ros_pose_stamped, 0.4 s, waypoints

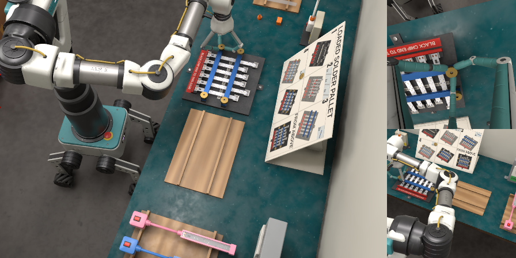R 583 178 8, 0 0 -100, 77 64 0, 19, tips 0 -15 166, 15 4 167, -12 11 166. Base. Camera 674 -793 1253, -10 45 -89, 99 15 -4
pose: {position: {x: 0.5827, y: 0.1777, z: 0.0080}, orientation: {x: -0.425, y: -0.905, z: -0.002, w: 0.001}}
gripper: {position: 0.0185}
thumb: {thumb_x: 0.0000, thumb_y: -0.0150, thumb_z: 0.1664}
index: {index_x: 0.0153, index_y: 0.0036, index_z: 0.1666}
middle: {middle_x: -0.0116, middle_y: 0.0114, middle_z: 0.1663}
base: {forward: 0.0000, left: 0.0000, turn_left: 0.000}

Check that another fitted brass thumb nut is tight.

pose: {position: {x: 0.5835, y: 0.1775, z: 0.0087}, orientation: {x: -0.467, y: -0.884, z: 0.002, w: 0.001}}
gripper: {position: 0.0039}
thumb: {thumb_x: 0.0000, thumb_y: -0.0021, thumb_z: 0.1585}
index: {index_x: -0.0049, index_y: 0.0034, index_z: 0.1565}
middle: {middle_x: 0.0004, middle_y: -0.0054, middle_z: 0.1562}
base: {forward: 0.0000, left: 0.0001, turn_left: 0.000}
